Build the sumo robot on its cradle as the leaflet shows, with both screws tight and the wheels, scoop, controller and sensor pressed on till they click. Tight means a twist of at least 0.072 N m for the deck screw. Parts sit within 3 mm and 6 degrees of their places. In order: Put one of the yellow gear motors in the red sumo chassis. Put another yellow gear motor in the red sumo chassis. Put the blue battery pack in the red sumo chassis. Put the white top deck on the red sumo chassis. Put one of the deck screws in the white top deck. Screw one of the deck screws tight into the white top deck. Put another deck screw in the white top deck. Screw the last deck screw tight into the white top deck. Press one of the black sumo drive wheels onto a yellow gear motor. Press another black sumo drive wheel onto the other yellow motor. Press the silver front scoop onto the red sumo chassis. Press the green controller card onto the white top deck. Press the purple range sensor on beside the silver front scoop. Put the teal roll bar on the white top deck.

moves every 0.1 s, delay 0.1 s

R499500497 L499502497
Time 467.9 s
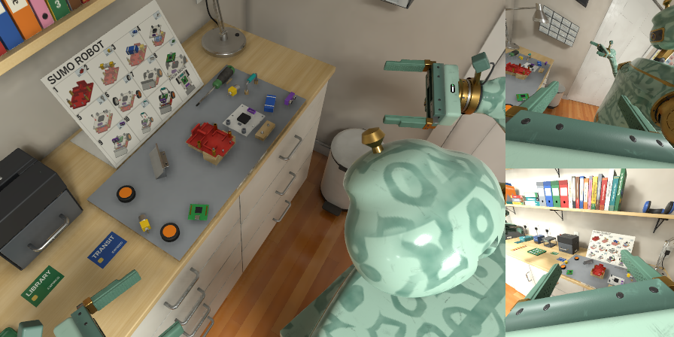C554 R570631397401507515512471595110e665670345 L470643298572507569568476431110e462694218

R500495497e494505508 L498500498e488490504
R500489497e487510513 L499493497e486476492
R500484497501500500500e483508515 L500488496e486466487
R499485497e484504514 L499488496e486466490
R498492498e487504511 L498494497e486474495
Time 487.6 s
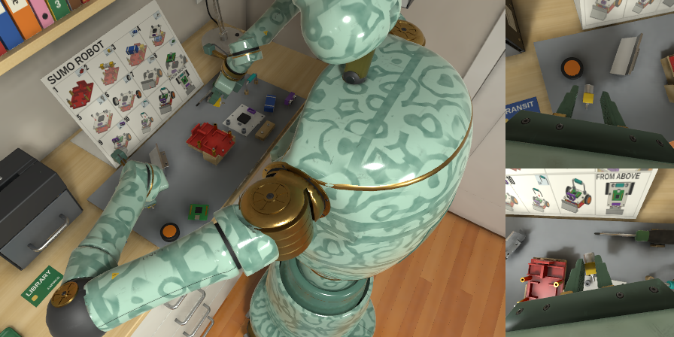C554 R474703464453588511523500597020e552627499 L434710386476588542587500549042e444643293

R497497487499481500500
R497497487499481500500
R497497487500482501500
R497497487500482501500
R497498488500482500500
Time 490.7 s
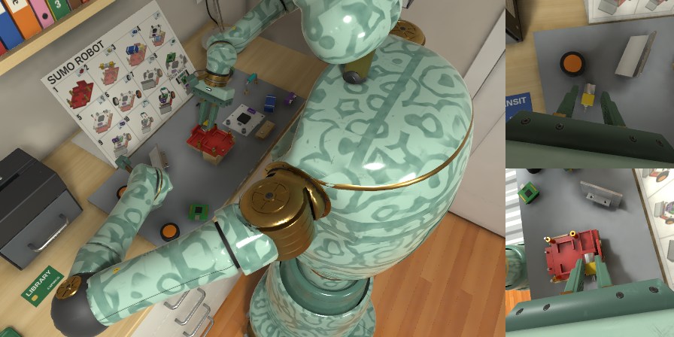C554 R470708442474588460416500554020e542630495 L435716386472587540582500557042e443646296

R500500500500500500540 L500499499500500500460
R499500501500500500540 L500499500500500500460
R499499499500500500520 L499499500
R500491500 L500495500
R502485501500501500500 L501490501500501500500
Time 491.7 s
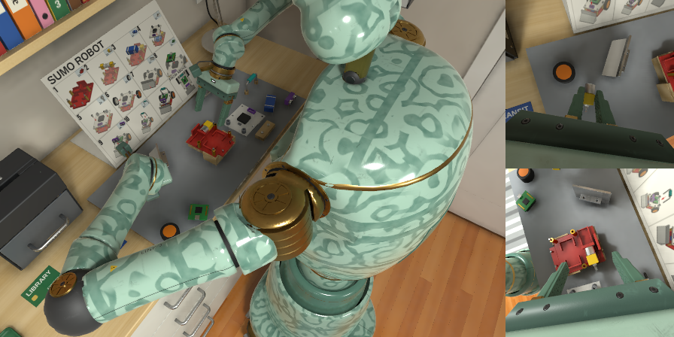C554 R473702445470589466426500567080e547624497 L437708391479587544591500542020e442642297

R523501517503517497500e520490507 L515486524500517500500
R526504519502517497500e522493507 L516489526500517500500e492492523
R528506520501517497500 L517490527500517500500
R529507521501517497500 L518491528500517500500
R530508521502517497500e530509507 L518494528501517500500
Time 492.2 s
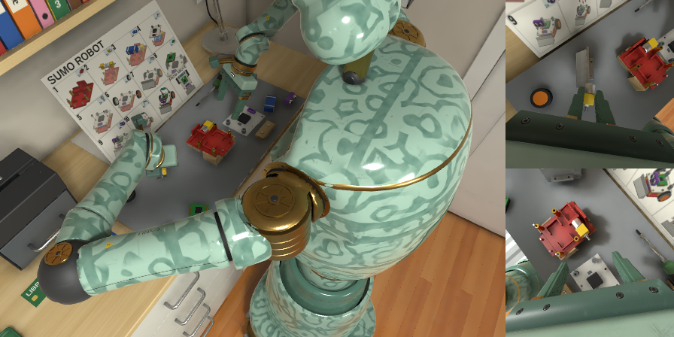C554 R486703455465591480451500587080e560620501 L445701404495588548599500511020e438638308

R530509521502517497500e534513507 L518495529501517500500
R530510521501517497500 L519496529500517499500
R529510520501517497500 L519498528500517500500
R529510520501517496500e530513501 L518500527501517500500
R528510519501516496500e530513500 L516500525501517500500
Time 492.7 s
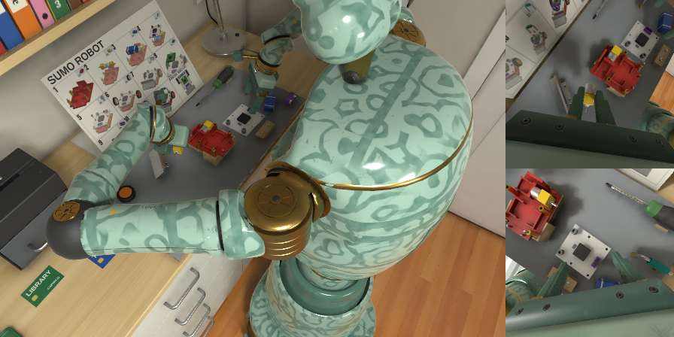C554 R503708467465593494482500598080e578626504 L455699420511588547598500478020e436637324

R527509518500517497500 L516501524500517500500
R524508516500517497500 L515503521500517500500
R520507513500515497500 L512504517501515500500
R512504507500509498500 L507502509501509500500
hold
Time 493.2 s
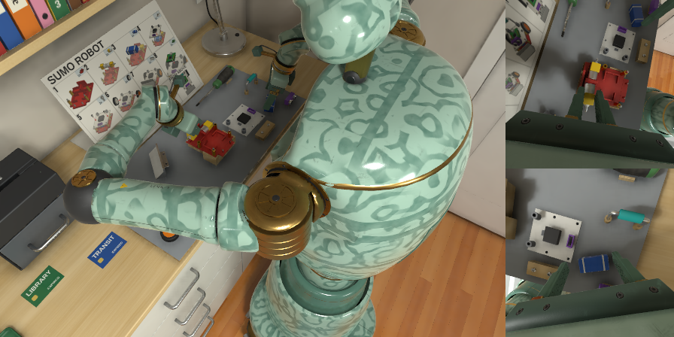C554 R516713476470595504513500599080e592631503 L463700432525588542586500449020e438639339

hold
R500499500
R500500500 L500500500
R501502500500501500500 L500504499
R501505499500503500500 L501508498500499500500
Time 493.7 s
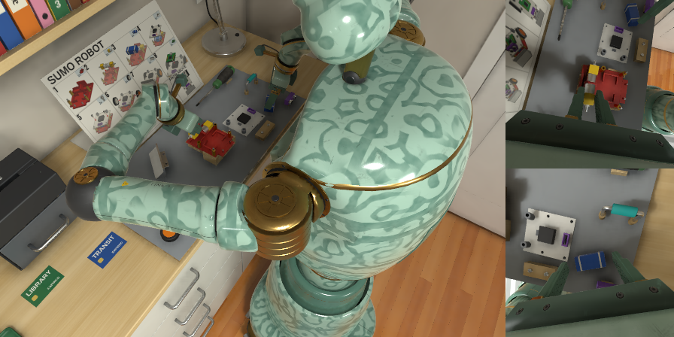C554 R517714477471596504516500599080e592631503 L464701433526587541585500447020e438639340

R501509499 L500509498
R501510499 L500508499
R501508499 L501508501
R500505500 L502507501
R500502500 L501507500
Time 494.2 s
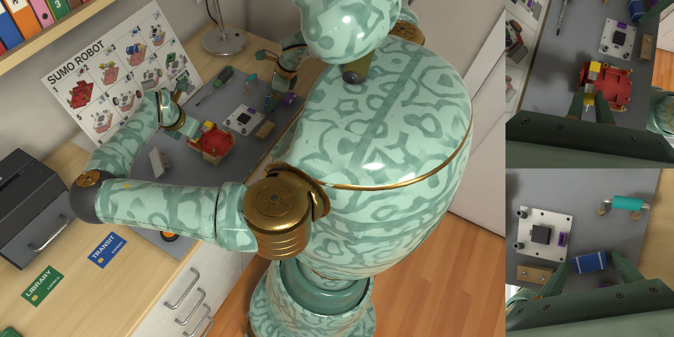C554 R518718477471596505518500598080e591633504 L464705433525587541585500447020e439642340

L500506500
L500503500
hold
hold
R500500500500500500460 L500500500500500500514
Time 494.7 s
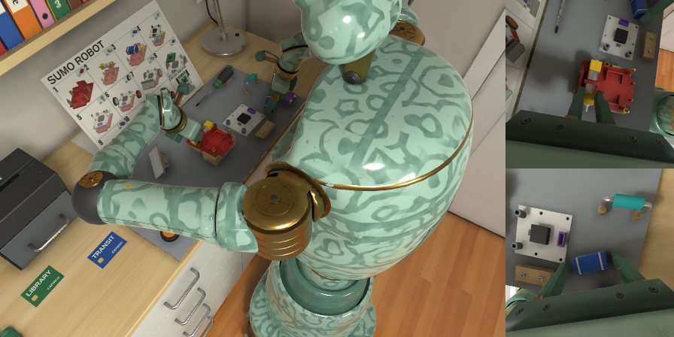C554 R518719477471596505518500598080e591633504 L464708433525587542585500447020e439643341

R500500500500500500460 L500500500500500500506
R500499500500500500460
R501499500500500500490 L501498500
R501495500500500500490 L501491500
R499488498500500500490 L499484499500499500500
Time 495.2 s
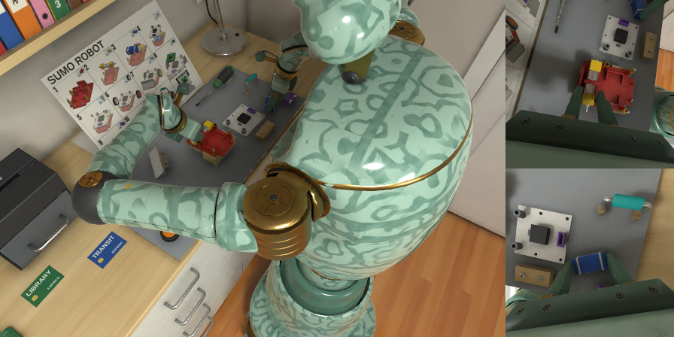C554 R518719477471596505518500598059e591633504 L464707433525587541585500447026e439643341

R491479490501504500500 L495482495498492500500
R482471481501507500500e474488503 L492484490497486501500
R476467474500508500500e464485503 L488482486497483502500
R474466471500508500500e458484501 L487479482496483501500
R473468469500507500500e452483497 L486477480496483501500
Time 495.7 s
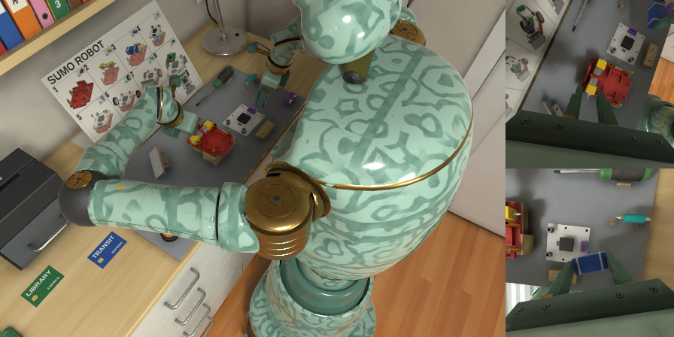C554 R510705468471595508528500596059e582629504 L460698428515589542594500466026e437636336

R471471468500507500500 L484476479496483501500
R469475466500507499500 L483476478496483501500
R468480465500507500500 L483478477496483501500
R467488464500507500500 L484482477496483500500e501481483
R466497463500507500500 L485487478496483500500e501485484
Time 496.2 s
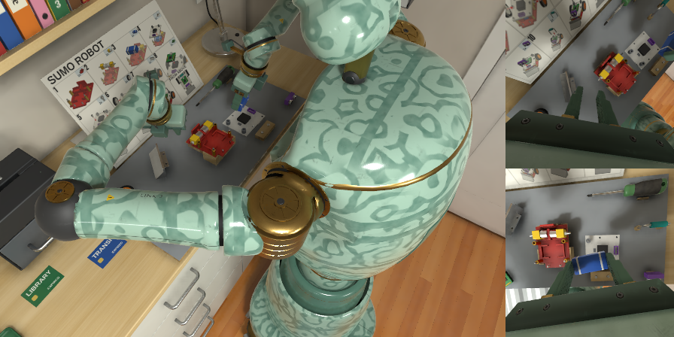C554 R493692450473596512541500591059e553621499 L451685416501592539600500498026e436627326

R468511464500507501500 L486493480496484500500
R472523468500507501500 L489498484497486500500
R477530476500506501500 L494499491498491500500
R485531483500504501500 L499500497
R493520491
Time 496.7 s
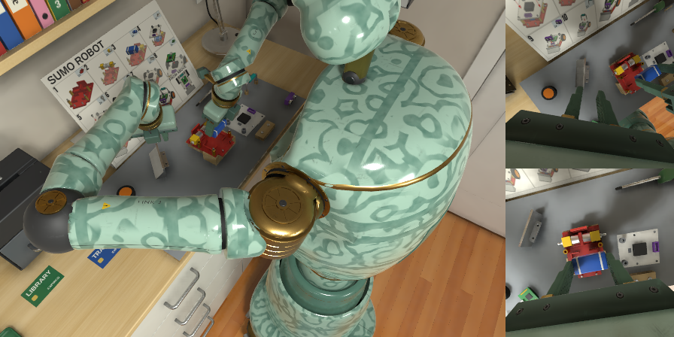C554 R477702433475596516552499585059e528627484 L445683408493594534598500522026e437622319

hold
R501501501
R501500501500500500500
R500501500
R500505500
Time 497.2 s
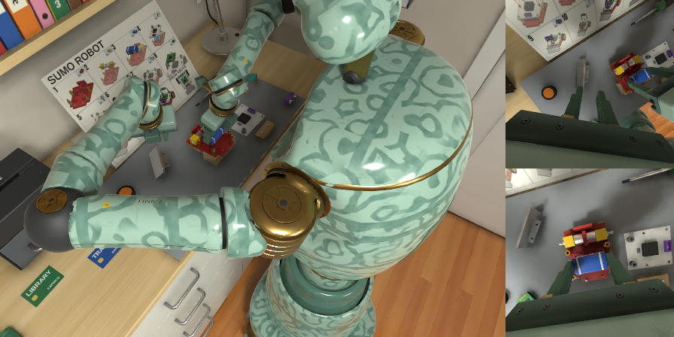C554 R476705432475595516553500585059e525631482 L446683409493594533598500522026e437622319

R500509500500501500500
R500509500
R500507500
R501506500
R501506500
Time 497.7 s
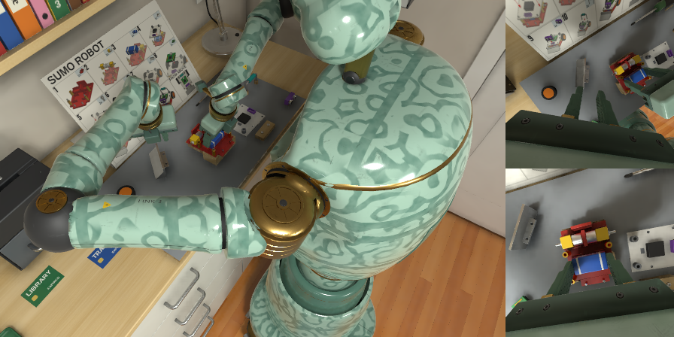C554 R476709432475595516554500584059e525633482 L446683408493594533598500522026e437622319

R501504500
hold
R501501500500500500500
hold
R501501500500500500514
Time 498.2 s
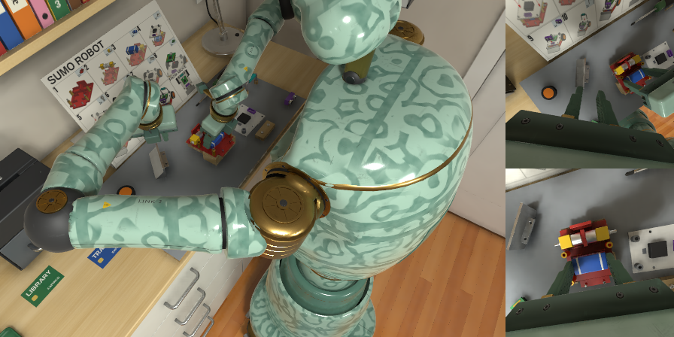C554 R476710432474595516554501584059e525635482 L446683409493594533598500522026e437622319

R501501500501500499507
R500500500
R500499500500500500500
R501498500
R501491500
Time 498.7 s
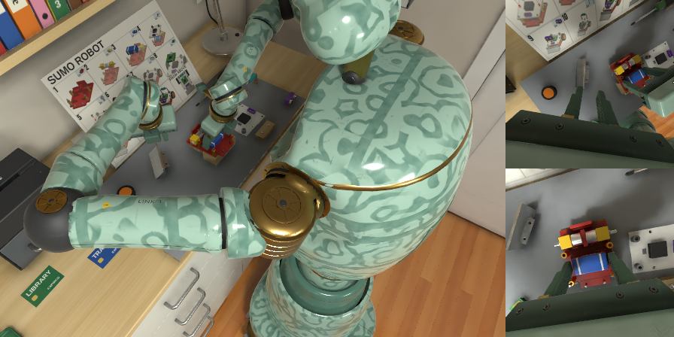C554 R476711432475595516554500584066e525635481 L446683408493594533598500522026e437622319

R501484500500499500500
R502484502500492500500
R503488504500485500500
R504491507500482500500
R505492508500482500500
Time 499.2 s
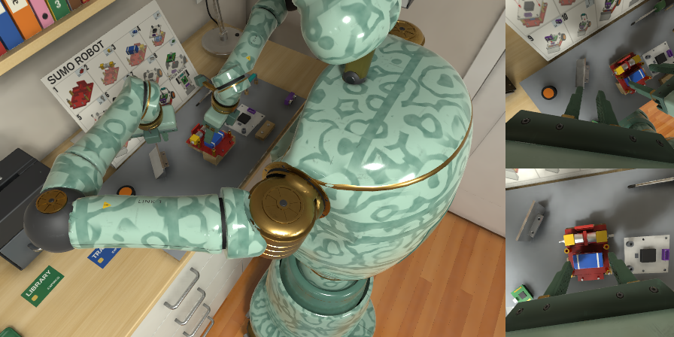C554 R477704433473595512541500591066e528630484 L446683409493594534598500522026e437622319

R507493509500482500500e517490513
R508495510500482500500e518491513
R508496511500482501500e521493515
R509497512499482500500
R509498513499482500500
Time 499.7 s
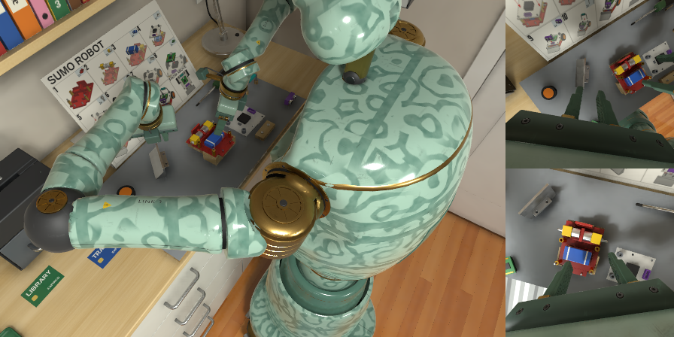C554 R481701439470595502507500600066e537626491 L446683409493594534598500522026e437623319

R510500513500481500500
R511501514500482500500
R511502514500482500500
R511504514500482500500
R511505515500482500500
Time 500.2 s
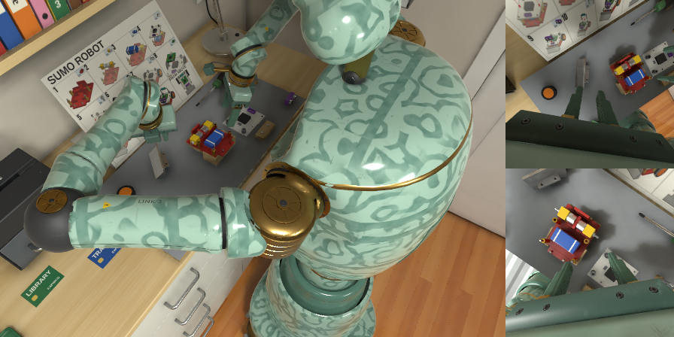C554 R486702446471595492472500596066e549624498 L446683409493594534598500522026e437622319

R511506515499482501500
R511508514499482501500
R511510514500482500500e514499504
R511511513500482500500
R510512512500481500500
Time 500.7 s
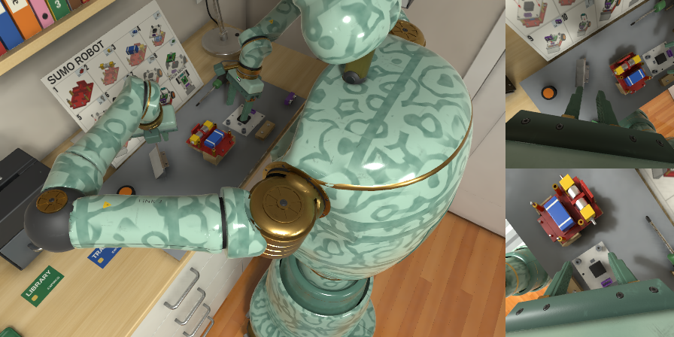C554 R492706455475595482441500581066e560625502 L446683409493594534598500522026e437622319

R510513512500482500500
R509515511500482500500
R507514509500484500500
R505509505500490500500
hold
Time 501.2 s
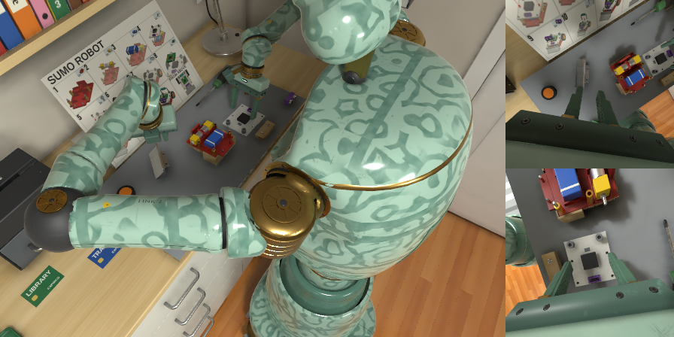C554 R497714460482595475419500558066e563627503 L446683409493594533598500522026e437622319

hold
R500499500
R500500500500500500488
R500504499
R501508498500501500500
R501509499
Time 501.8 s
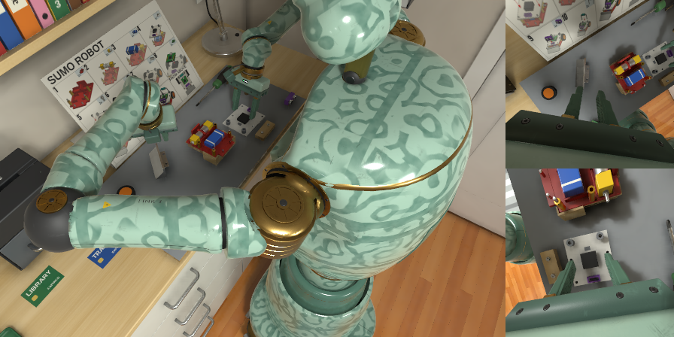C554 R497715460482595475418500557054e563628503 L446683409493594533598500522026e437622319

R500509500
R500507500
R501505499
hold
hold
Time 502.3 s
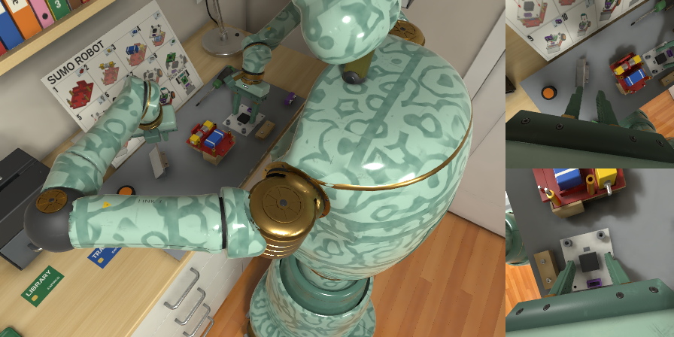C554 R497720460482595475418500558054e562631502 L446683409493594533598500522026e437622320

hold
R500500500500500500460
R500500500500500500460
R500499500500500500460
hold
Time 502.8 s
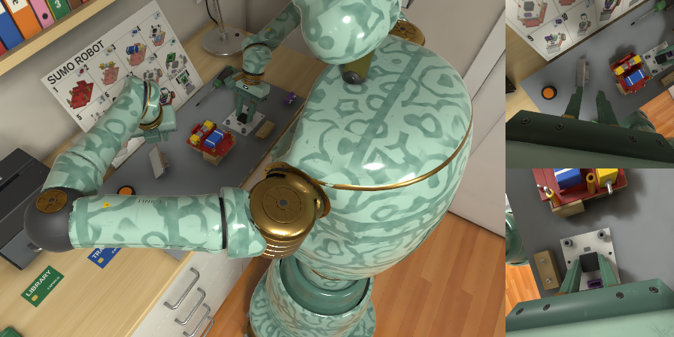C554 R497720460482595475418500558031e562631502 L446683409493594533598500522026e437622319

R500497500
R500492499
R500483498500504500500
R499472496500511500500e506484501
R497466493500516500500
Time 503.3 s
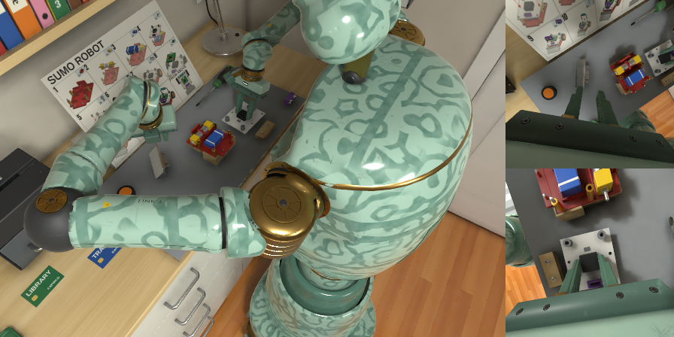C554 R497714460481595476421500562031e563629503 L446683409493594533598500522026e437622319

R497468491500518499500
R496472489500518500500
R495477488501518500500
R495482486501518500500
R495485485500518500500
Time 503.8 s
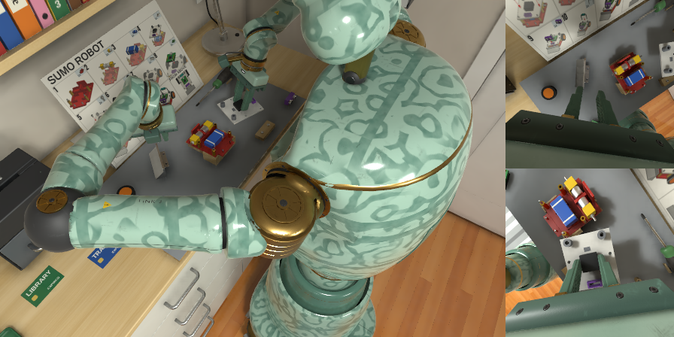C554 R494699454474595484447500585031e564621502 L446683409493594533598500522026e437623319

R495488484500518500500
R495491484500518500500
R495495483500518500500
R495497482500518500500
R495499482500518500500
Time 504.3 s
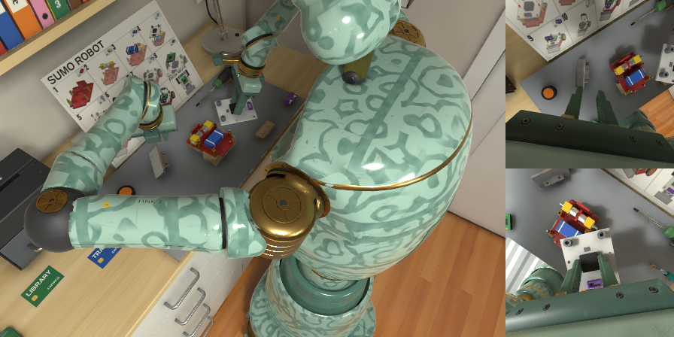C554 R491694445470595494479500598031e556619500 L446683409493594533598500522026e437623320

R495501482500518500500e473499488
R495503482500518500500
R495504483500518500500
R495505483500518500500
R495506484500518500500
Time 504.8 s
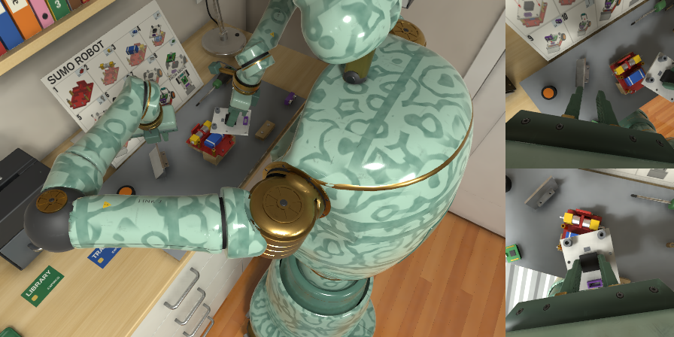C554 R488696436470595504513500599031e541620493 L446683408493594533598500522026e437622320

R496506484501518500500
R497506485501518500500
R497506486500518500500
R497505487500517500500
R498503491500513500500
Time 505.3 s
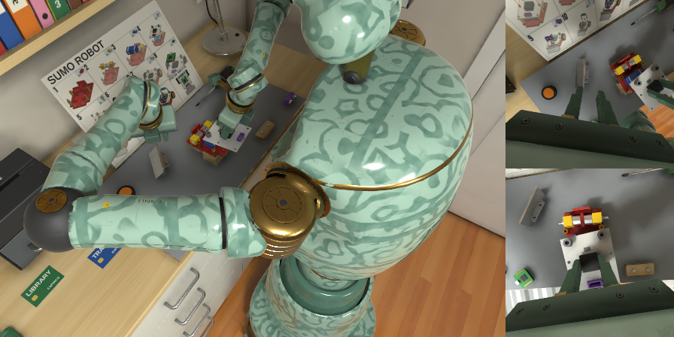C554 R486700428473595514546500589031e528625484 L446683408493594533598500522026e437622320

hold
hold
R501500500
hold
hold
R492500505
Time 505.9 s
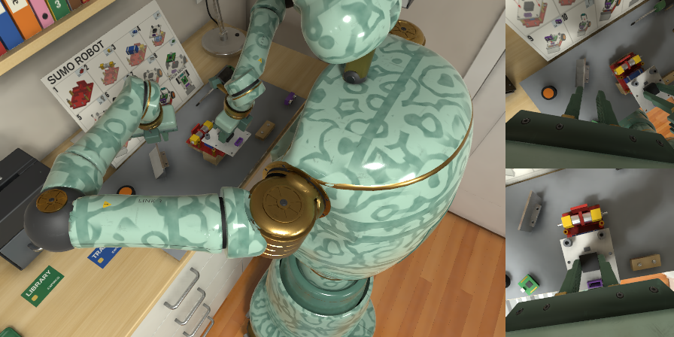C554 R486700426474595516553500585031e524626481 L446683409493594533598500522026e437622320

R483500510
R477500514500501501500
R476501515
R480504512
R485507509
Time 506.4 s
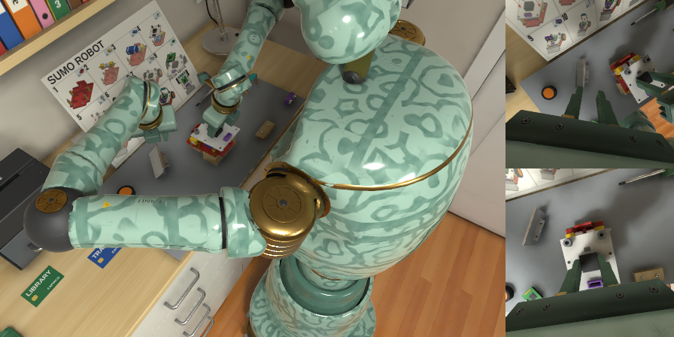C554 R476701431474595517554500584031e525627482 L446683409493594533598500522026e437622319

R492508504
R498507501
R501507500
R501507499
R500504499
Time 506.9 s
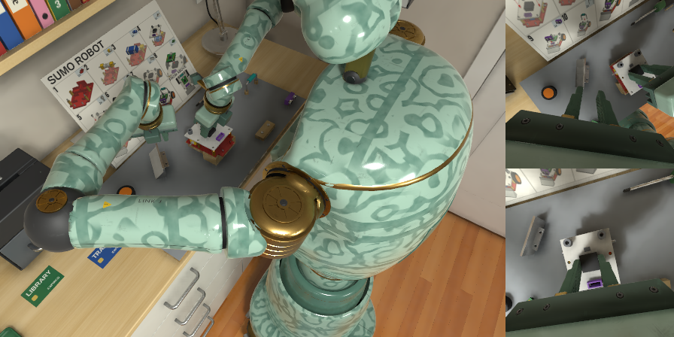C554 R473705434474595517554500584031e525630482 L446683409493594533598500522026e437622320

hold
hold
R500500500500500499514 L500500500500500500497
R500500500500500499507
hold
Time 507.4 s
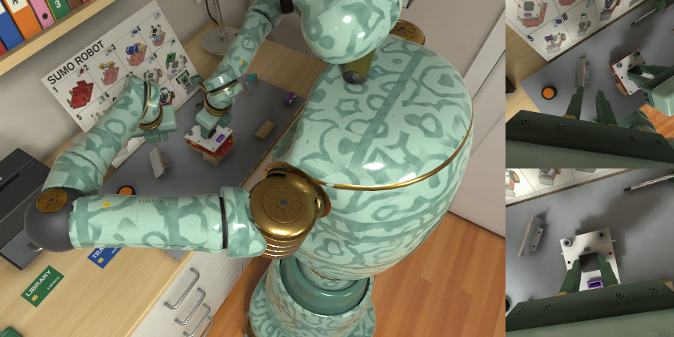C554 R472706434473595517554500584044e525630481 L446683409493594533598500522023e437622320

R501498499
R501491499
R501485500500499500500
R502486504500493500500
R504490509500486500500
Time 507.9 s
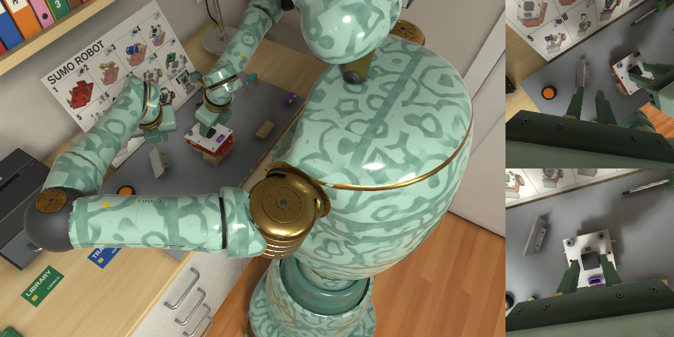C554 R472702434473595517552500585038e525628482 L445683409493594533598500522023e437622320

R505491512500483501500e517489514
R506491515500482501500 L502499501500499500500
R507489517499482500500 L510499504498493500500
R508488519499483500500 L518499509497486500500
R509487521500483501500 L522500513496483499500
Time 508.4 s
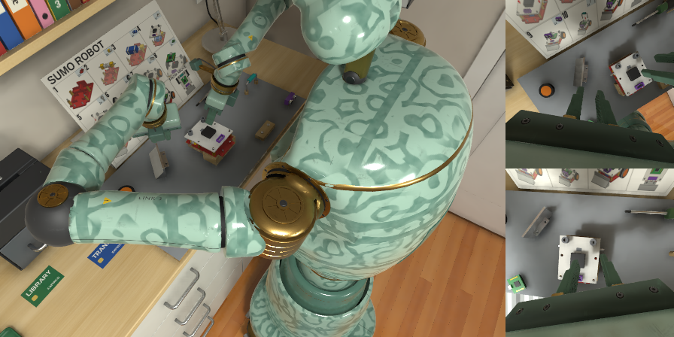C554 R475696442469595507522500598038e535623490 L448683410491595531596500529023e437622322

R510488522500483501500 L524502513496482498500
R510488523500483500500 L524505513497482499500
R510487524500483500500 L525507513497483499500
R511487525500482500500 L526509513496483498500
R511488526500482501500 L527511514497483498500
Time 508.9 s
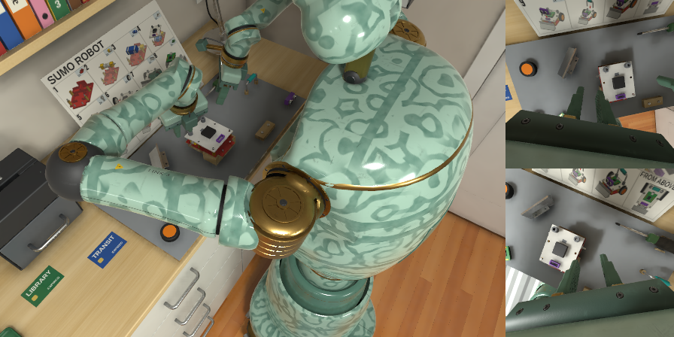C554 R481690455467595497489500599038e552619498 L461686417485597521581500559023e438621340

R511489525500483501500 L527512514497483498500
R511490524499483500500 L527513514497483497500
R510492524499483500500 L527514514498483497500
R510493523500482501500 L528515514498483497500
R511495522500482501500 L528515514498483497500
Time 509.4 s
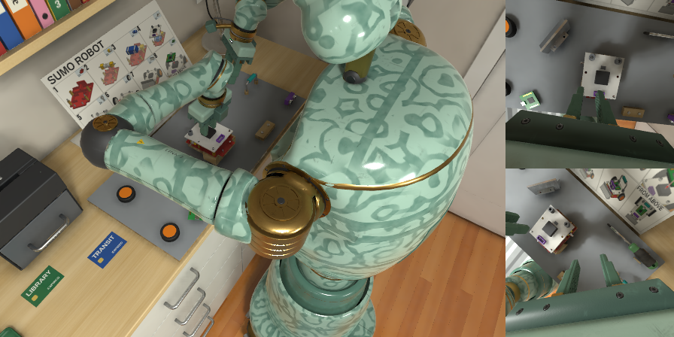C554 R487685468469594485458500591038e568618503 L476693425485598510557500582023e444627358

R510497521500483500500 L528515514499483497500
R509499519500483500500 L527516514499483497500
R508501516500484500500e505498500 L527516514499483497500
R505501509500490500500 L526515514499483497500
L526514513499483496500
